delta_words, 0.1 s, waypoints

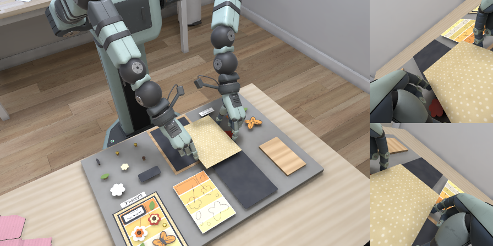R -22 669 527, 21 97 13, 51 0 -86, 47, tips 12 -1 105, 13 80 105, 5 37 61, -9 34 55. L 92 670 594, -22 97 -13, -51 0 86, 47, tips 12 2 105, 13 -80 105, 5 -37 61, -9 -34 54. Base. Camera 1516, -4 73 68, 100 5 0

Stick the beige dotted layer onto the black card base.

R right 0 tipaway 0 close 1t501501500i500499500m501500501r500500500 L left 1 near 1 tipaway 0 open 1t500500500i501500500m501500502r500500501 B447445500
